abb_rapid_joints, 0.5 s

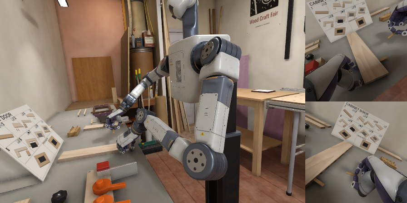R joints 28 76 -64 124 13 -34 82, 455 -262 57, 15 27 -95, 98 5 17, 0, tips 18 36 106, 19 54 108, 7 44 65, -10 42 58, -22 41 52. L joints 22 21 -67 117 0 -76 77, 397 -58 15, -2 -34 -94, -100 6 0, 19, tips 15 -23 125, 15 -70 125, 6 -44 74, -10 -40 66, -22 -39 59. Torso joints 785. Base. Camera 428 682 386, -24 -95 -18, -96 26 -8
T_ROB_R: MoveAbsJ [27.9,76.3,-63.9,124.2,13.4,-33.7,81.6], vmax, fine, tool0;
T_ROB_R: g_MoveTo 0.0;
T_ROB_R: Set_thumb [17.7,35.6,106.3];
T_ROB_R: Set_index [18.8,53.6,108.2];
T_ROB_R: Set_middle [6.6,44.0,64.8];
T_ROB_R: Set_ring [-9.9,41.9,57.7];
T_ROB_R: Set_little [-21.8,40.9,52.1];
T_ROB_L: MoveAbsJ [22.4,20.7,-67.1,117.1,0.1,-75.5,77.0], vmax, fine, tool0;
T_ROB_L: g_MoveTo 18.8;
T_ROB_L: Set_thumb [14.9,-23.3,124.6];
T_ROB_L: Set_index [15.4,-70.4,124.9];
T_ROB_L: Set_middle [6.1,-43.7,74.5];
T_ROB_L: Set_ring [-9.7,-40.1,66.4];
T_ROB_L: Set_little [-21.6,-38.9,59.2];
Set_torso [784.6];
Set_base [0.0,0.0,0.0];

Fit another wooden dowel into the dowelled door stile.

T_ROB_R: MoveAbsJ [4.4,74.5,-57.3,125.6,-22.9,-24.7,121.7], vmax, fine, tool0;
T_ROB_R: g_MoveTo 0.1;
T_ROB_R: Set_thumb [18.1,39.4,104.8];
T_ROB_R: Set_index [19.4,49.6,105.6];
T_ROB_R: Set_middle [6.6,44.0,64.7];
T_ROB_R: Set_ring [-9.9,42.1,57.6];
T_ROB_R: Set_little [-21.5,40.9,52.0];
T_ROB_L: MoveAbsJ [22.3,20.7,-67.2,116.9,0.0,-75.4,77.0], vmax, fine, tool0;
T_ROB_L: g_MoveTo 19.0;
T_ROB_L: Set_thumb [14.9,-23.2,123.6];
T_ROB_L: Set_index [15.2,-70.7,124.9];
T_ROB_L: Set_middle [6.0,-43.7,74.7];
T_ROB_L: Set_ring [-9.7,-40.2,66.6];
T_ROB_L: Set_little [-21.5,-38.9,59.1];
Set_base [0.0,0.2,0.0];
